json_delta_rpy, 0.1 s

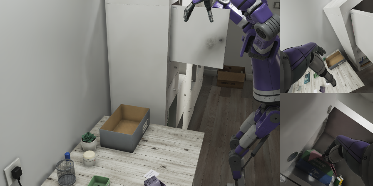R 524 45 482, 80 10 -59, 58 8 81, 0, tips 13 40 124, 22 49 125, 5 51 127, -13 47 122. L 346 395 682, 0 0 -100, -100 0 0, 96, tips 15 12 123, 21 -106 124, 4 -106 125, -13 -107 122. Camera 165 1802 947, 29 -86 -43, -95 -32 -1

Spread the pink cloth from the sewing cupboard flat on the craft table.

{"right": {"position": {"x": -6.0, "y": 0.1, "z": 2.8}, "rotation": {"roll": -0.2, "pitch": 1.8, "yaw": 0.7}}}
